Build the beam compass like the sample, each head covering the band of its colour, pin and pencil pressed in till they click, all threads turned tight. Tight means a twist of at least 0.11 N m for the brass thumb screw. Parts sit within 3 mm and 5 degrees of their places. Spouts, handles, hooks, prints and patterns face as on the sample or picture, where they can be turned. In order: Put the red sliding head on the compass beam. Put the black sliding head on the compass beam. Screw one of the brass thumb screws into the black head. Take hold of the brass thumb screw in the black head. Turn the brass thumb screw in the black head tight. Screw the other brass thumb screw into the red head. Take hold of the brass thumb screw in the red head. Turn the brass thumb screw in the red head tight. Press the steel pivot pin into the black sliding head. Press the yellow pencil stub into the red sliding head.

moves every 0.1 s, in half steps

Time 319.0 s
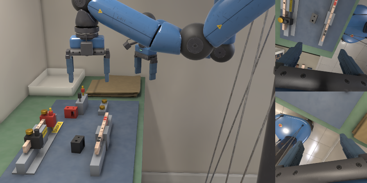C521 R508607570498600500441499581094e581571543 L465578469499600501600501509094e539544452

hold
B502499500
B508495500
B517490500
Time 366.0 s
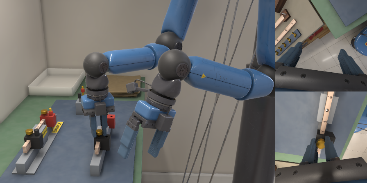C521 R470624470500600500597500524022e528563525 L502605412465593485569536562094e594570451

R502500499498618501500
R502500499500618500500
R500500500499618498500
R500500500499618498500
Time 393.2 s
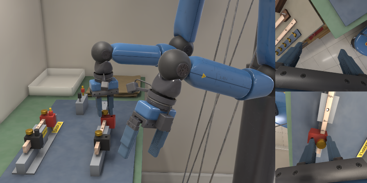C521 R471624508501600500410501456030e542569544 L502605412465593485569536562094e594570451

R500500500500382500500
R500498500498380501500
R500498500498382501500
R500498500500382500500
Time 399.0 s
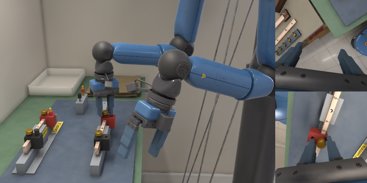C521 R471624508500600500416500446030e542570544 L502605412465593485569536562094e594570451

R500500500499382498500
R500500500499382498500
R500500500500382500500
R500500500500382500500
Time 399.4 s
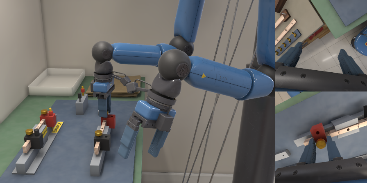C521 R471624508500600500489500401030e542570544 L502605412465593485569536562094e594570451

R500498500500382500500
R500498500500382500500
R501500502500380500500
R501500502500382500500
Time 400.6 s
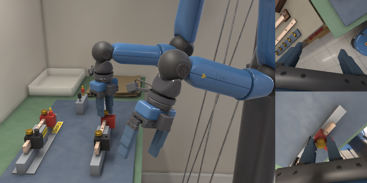C521 R471624508500600500565500576030e542570544 L502605412465593485569536562094e594570451

hold
hold
R502500499500500500500
R502500499500508500500
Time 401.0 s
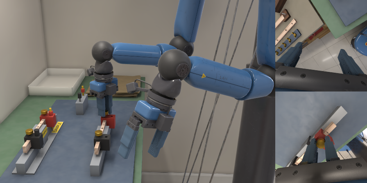C521 R471624508500600500564500577022e542570544 L502605412465593485569536562094e594570451

R500500500500550500500
R500500500500594500500
R500500500500614500500
R500500500500618500500
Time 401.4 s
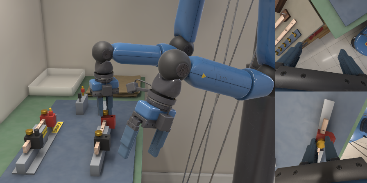C521 R471624508500600500596500528022e542570544 L502605412465593485569536562094e594570451

R500500500500618500500
R500500500500618500500
R500500500500618500500
R500500500500618500500
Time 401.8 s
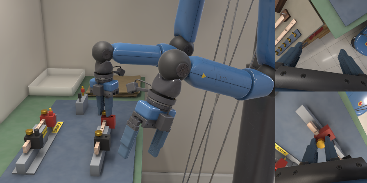C521 R471624508500600500582500442022e542570544 L502605412465593485569536562094e594570451

R500500500500618500500
R500500500500618500500
R500500500500618500500
R500500500500618500500
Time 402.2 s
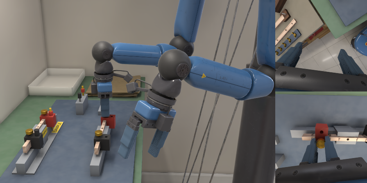C521 R471624508500600500507500400022e542570544 L502605412465593485569536562094e594570451

R500500500500620500500
R500500500500618500500
R500500500500618500500
R500500500500618500500
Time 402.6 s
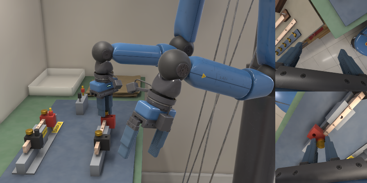C521 R471624508500600500426500433022e542570544 L502605412465593485569536562094e594570451

R500500500500618500500
R500500500500618500500
R500500500500618500500
R501500502500618500500
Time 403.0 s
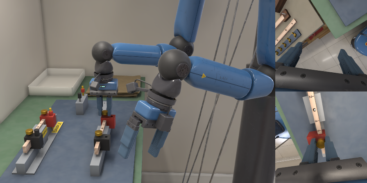C521 R471624508500600500401500516022e542570544 L502605412465593485569536562094e594570451

R501500502500618500500
R500500500500612500510
R502500499500570500508
R502500499500524500500
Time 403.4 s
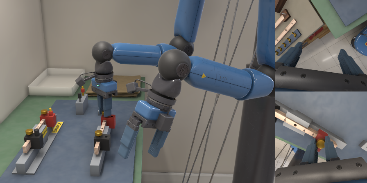C521 R471624508500600500438500578022e542570544 L502605412465593485569536562094e594570451

hold
R500500500
hold
hold
hold
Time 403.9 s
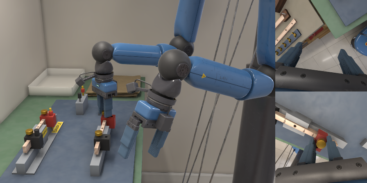C521 R471624508500600500439500579030e542570544 L502605412465593485569536562094e594570451

R500500500500450500500
R500500500500400500500
R500500500500384500500
R500498500500384500500
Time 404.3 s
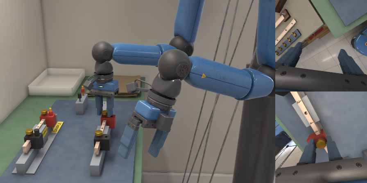C521 R471624508500600500402500521030e542570544 L502605412465593485569536562094e594570451

R500498500500382500500
R500500500500382500500
R502500499500382500500
R502500499500382500500
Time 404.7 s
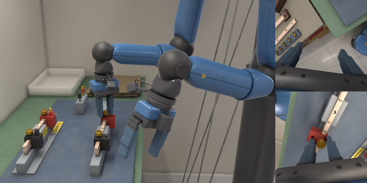C521 R471624507500600500422500437030e542570544 L502605412465593485569536562094e594570451

R500500500500380500500
R500500500500380500500
R500500500500382500500
R501500502500382500500
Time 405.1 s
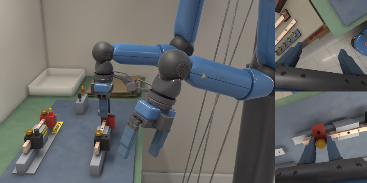C521 R471624507500600500501500400030e542570544 L502605412465593485569536562094e594570451

R501500502500382500500
R500498500500382500500
R500498500500382500500
R500500500500382500500
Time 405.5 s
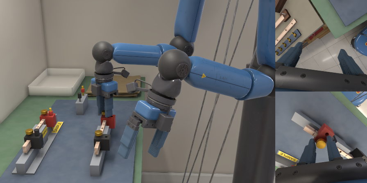C521 R471624508500600500579500438030e542570544 L502605412465593485569536562094e594570451

R500500500500382500500
R500500500500382500500
R500498500500382500500
R500500500500382500500
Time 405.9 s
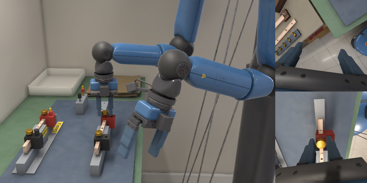C521 R471624508500600500597500523030e542570544 L502605412465593485569536562094e594570451

R500500500501382502500
R500500500501390502470
R500498500500432500500
R500498500500476500500
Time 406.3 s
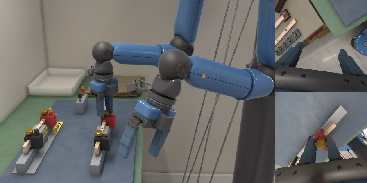C521 R471624508500600500565500576030e542570544 L502605412465593485569536562094e594570451

R500500500500496500500
hold
hold
R500500500500508500500
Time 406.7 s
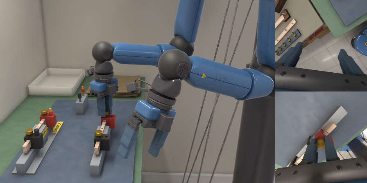C521 R471624508500600500565500576022e542570544 L502605412465593485569536562094e594570451

R500500500500550500500
R500500500500594500500
R500500500500614500500
R500500500500618500500
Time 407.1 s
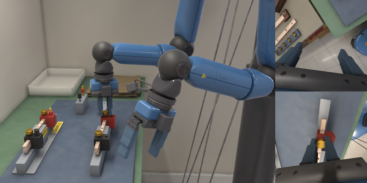C521 R471624508500600500599500517022e542570544 L502605412465593485569536562094e594570451

R500500500500618500500
R500500500500618500500
R500500500500618500500
R500500500500618500500
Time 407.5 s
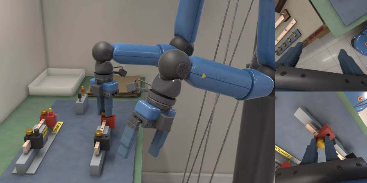C521 R471624508500600500575500434022e542570544 L502605412465593485569536562094e594570451

R500500500500618500500
R500500500500618500500
R500500500500620500500
R500502500500620500500
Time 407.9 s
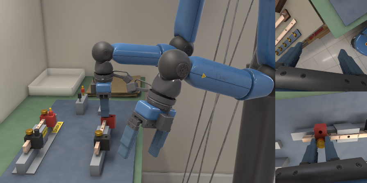C521 R471624508500600500495500400022e542570544 L502605412465593485569536562094e594570451

R500502500500618500500
R500502500500618500500
R500502500500618500500
R500502500500618500500
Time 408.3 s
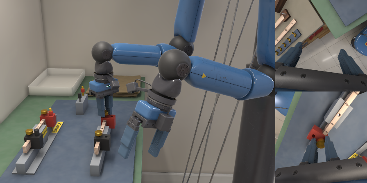C521 R471624508500600500419500442022e542569544 L502605412465593485569536562094e594570451

R500502500500618500500
R500502500501618502500
R500502500501618502500
R500502500500618500500
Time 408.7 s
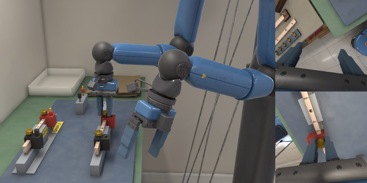C521 R471624508500600500404500527022e542570544 L502605412465593485569536562094e594570451

R500502500500618500500
R500502500500610500510
R500502500500570500508
hold
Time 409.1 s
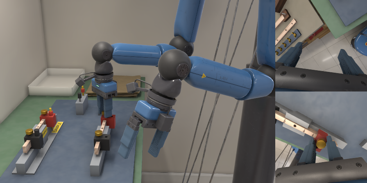C521 R471624508500600500439500579032e542570544 L502605412465593485569536562094e594570451

R500500500
R500498500500500500500
hold
hold
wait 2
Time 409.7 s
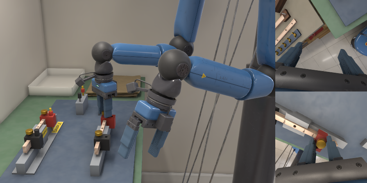C521 R471624508500600500439500579030e542570544 L502605412465593485569536562094e594570451

R500500500500452500500
R500500500500402500500
R502500499500386500500
R502500499500384500500
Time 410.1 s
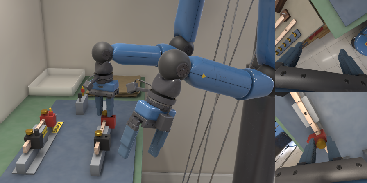C521 R471624507500600500403500523030e542570544 L502605412465593485569536562094e594570451

R501500502500384500500
R501500502500384500500
R500500500500384500500
R500498500500384500500
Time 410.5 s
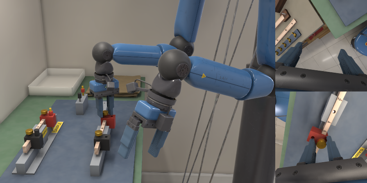C521 R471624508500600500420500439030e542570544 L502605412465593485569536562094e594570451

R500498500500384500500
R500500500500384500500
R500500500500384500500
R500500500500384500500
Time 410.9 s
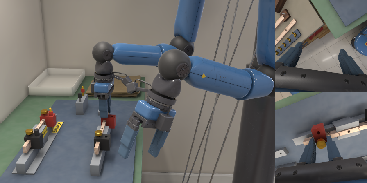C521 R471624508500600500496500400030e542570544 L502605412465593485569536562094e594570451

R500500500500384500500
R500500500500386500500
R500500500500386500500
R500500500502384499500
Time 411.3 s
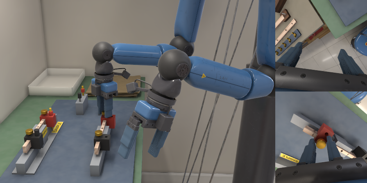C521 R471624508500600500574500433030e543570544 L502605412465593485569536562094e594570451

R500498500502384499500
R500498500500384500500
R500500500500384500500
R502500499500384500500
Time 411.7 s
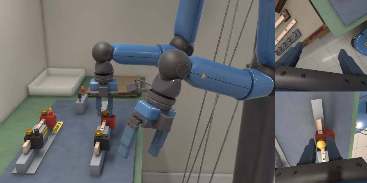C521 R471624508500600500599500514030e542570544 L502605412465593485569536562094e594570451

R500500500500384500500
R500500500500392500470
R500500500500434500500
R500498500500478500500
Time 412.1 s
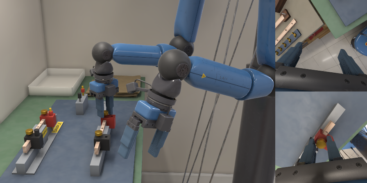C521 R471624508500600500572500570030e542570544 L502605412465593485569536562094e594570451

R500498500500496500500
hold
hold
R500500500500508500500
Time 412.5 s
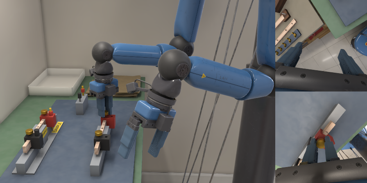C521 R471624508500600500572500570022e542570544 L502605412465593485569536562094e594570451

R500500500500550500500
R501500502500594500500
R501500502500612500500
R500500500500614500500
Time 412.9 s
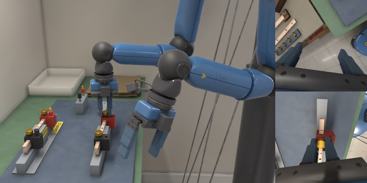C521 R471624508500600500600500508022e542570544 L502605412465593485569536562094e594570451

R500500500500616500500
R500500500500616500500
R500500500500616500500
R500500500500614500500
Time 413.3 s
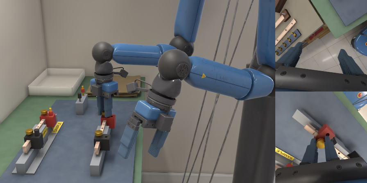C521 R471624508500600500570500429022e542570544 L502605412465593485569536562094e594570451

R500500500500616500500
R500500500500616500500
R502500499500616500500
R502500499500616500500
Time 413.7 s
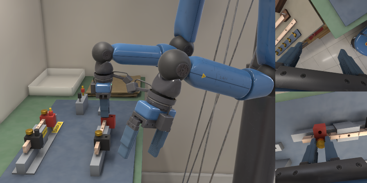C521 R471624508500600500490500401022e542570544 L502605412465593485569536562094e594570451

R500500500500616500500
R500500500500616500500
R502500499500616500500
R502500499500616500500
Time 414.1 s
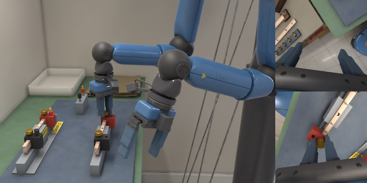C521 R471624508500600500417500444022e542570544 L502605412465593485569536562094e594570451

R500500500498616501500
R500500500498614501500
R500500500500616500500
R500500500500616500500
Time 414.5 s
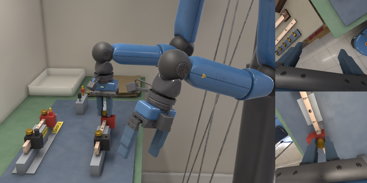C521 R471624508500600500404500528022e542570544 L502605412465593485569536562094e594570451

R500500500500616500500
R500500500500610500510
R500500500500568500508
R500500500500524500500
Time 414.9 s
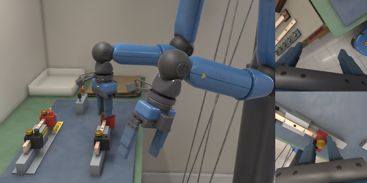C521 R471625508500600500438500579032e542570544 L502605412465593485569536562094e594570451

hold
hold
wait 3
R500486500
R499470503500496500504
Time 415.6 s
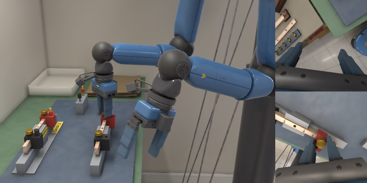C521 R471623508500600500439500579030e542570544 L502605412465593485569536562094e594570451

R489468518501474504500
R477476537503450508500
R469488553503430509500
R465496558505420509500
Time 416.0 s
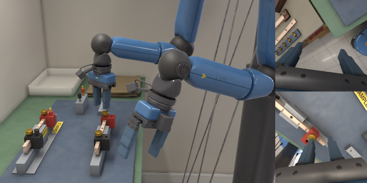C521 R467618515495600500416496554034e543570545 L502605412465593485569536562094e594570451

R463500559508416510500
R461500560508416512500
R461500560510416511500
R463498559512416511500
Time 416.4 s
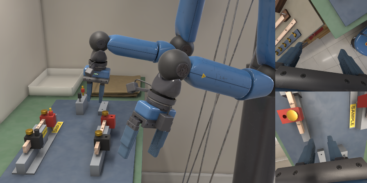C521 R458618528487599500401487494034e543570547 L502605412465593485569536562094e594570451

R463498559516416509500
R464500561517418511500
R464500561518418511500
R463500559520418510500
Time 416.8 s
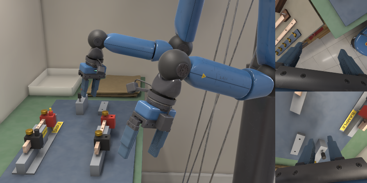C521 R450618541478598501425484436034e541570549 L502605412465593485569536562094e594570451

R463498559522418509500
R464498557522422509500
R470500548522432507500
R476500540519444506500
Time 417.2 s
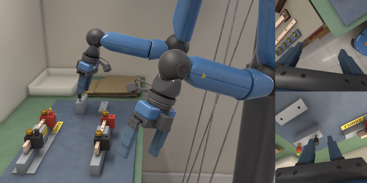C521 R442618553471596502474494404034e539569551 L502605412465593485569536562094e594570451

R482498529513462506500
R491498518508478504500
R496500508504490501500
hold
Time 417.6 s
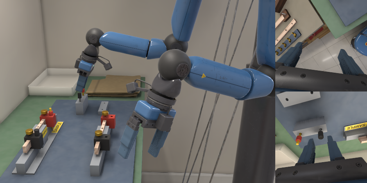C521 R439618557468595502494500400034e537569551 L502605412465593485569536562094e594570451

hold
R500506500
R500516500
R502524499500498500500
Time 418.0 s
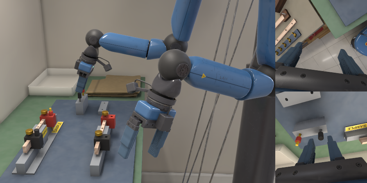C521 R439620557468595502494500400034e537569551 L502605412465593485569536562094e594570451

R502528499
R500524500
R500518500
hold
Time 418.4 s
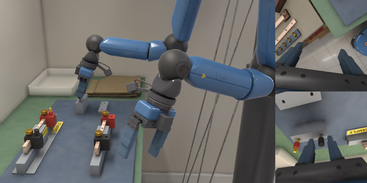C521 R439625557468595502495500400034e538569551 L502605412465593485569536562094e594570451

hold
R500500500500500500466
hold
hold
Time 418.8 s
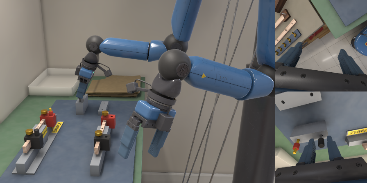C521 R439626557468595502495500400024e538569551 L502605412465593485569536562094e594570451

hold
hold
hold
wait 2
R500482500
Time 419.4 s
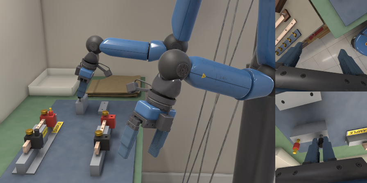C521 R439626557468595502495500400014e538569551 L502605412465593485569536562094e594570451

R500464500
R502446499
R503432497
R507430483
